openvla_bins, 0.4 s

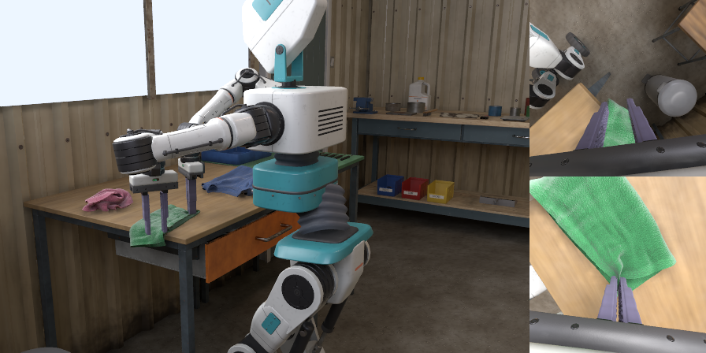R -243 110 1733, 0 98 22, -42 -20 89, 4. L -315 152 1513, 0 97 22, -90 10 -42, 36. Base. Camera 1303, 0 -98 -22

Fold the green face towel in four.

129 128 129 128 128 128 0 119 106 115 154 102 108 96 128 128 128
